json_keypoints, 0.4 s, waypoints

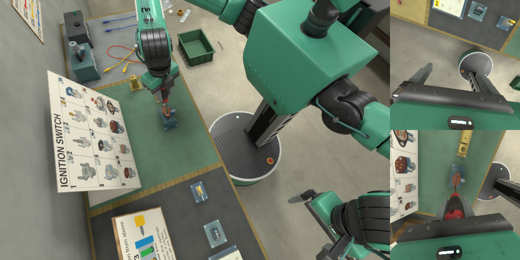R 512 -120 210, 0 0 -100, -96 -27 0, 32. L 372 423 255, 0 0 -100, 0 -100 0, 110. Base. Camera 631 279 765, -24 -37 -90, -87 49 3
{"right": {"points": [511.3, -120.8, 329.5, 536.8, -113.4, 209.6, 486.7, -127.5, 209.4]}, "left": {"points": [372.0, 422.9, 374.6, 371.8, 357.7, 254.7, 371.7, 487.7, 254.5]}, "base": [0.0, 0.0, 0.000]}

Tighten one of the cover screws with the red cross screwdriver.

{"right": {"points": [510.8, -120.7, 335.5, 522.1, -111.4, 215.6, 501.3, -129.5, 215.4]}, "left": {"points": [372.1, 422.3, 374.6, 372.0, 357.2, 254.6, 371.9, 487.2, 254.5]}, "base": [-0.1, 0.1, 0.000]}
